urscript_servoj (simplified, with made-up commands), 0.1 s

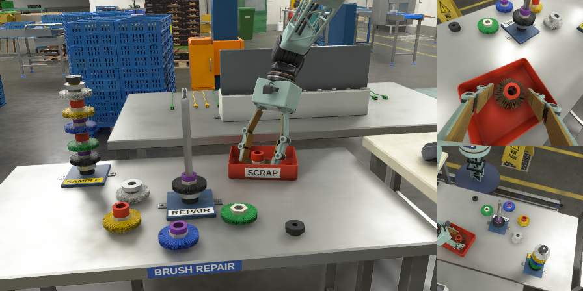R joints -6 74 53 22 71 -137, 963 222 35, -30 32 -90, 73 69 0, 98. Torso joints 160. Camera -149 468 505, 93 -10 -35, -12 -99 -2
servoj([-0.1098, 1.2926, 0.9164, 0.3779, 1.2432, -2.3978])
rq_move(113)
set_torso([0.160])

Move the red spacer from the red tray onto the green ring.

servoj([-0.1100, 1.2692, 0.9233, 0.3759, 1.2579, -2.3911])
